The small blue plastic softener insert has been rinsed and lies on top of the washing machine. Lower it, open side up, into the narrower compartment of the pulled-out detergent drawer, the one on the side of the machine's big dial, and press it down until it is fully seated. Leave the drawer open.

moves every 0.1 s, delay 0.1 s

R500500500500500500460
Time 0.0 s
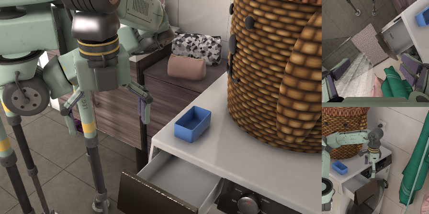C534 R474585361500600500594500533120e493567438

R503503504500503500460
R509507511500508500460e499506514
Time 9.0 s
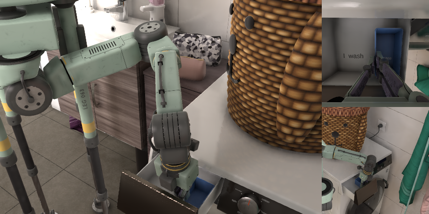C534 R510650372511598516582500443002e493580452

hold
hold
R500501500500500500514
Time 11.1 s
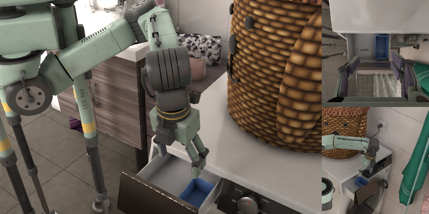C534 R509616371511598515582500443086e488564450

R500497500
hold
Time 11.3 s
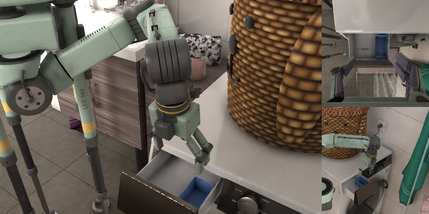C534 R508613370511598515582500443099e487562450

hold
hold
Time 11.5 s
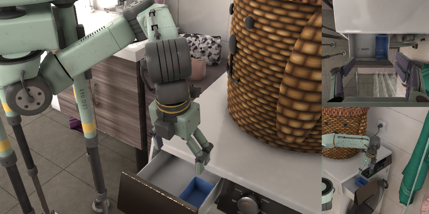C534 R508613370511598515582500443099e487562450

hold
hold
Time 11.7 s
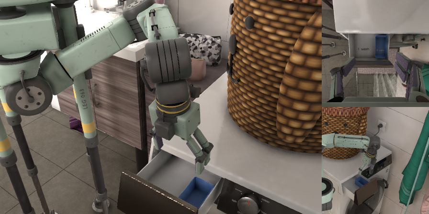C534 R508613370511598515582500443099e487562450

hold
hold
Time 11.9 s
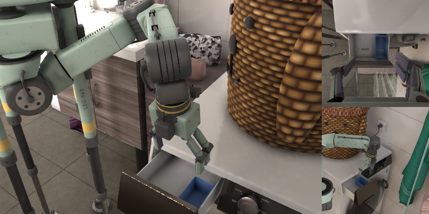C534 R508613370511598515582500443099e487562450

hold
hold
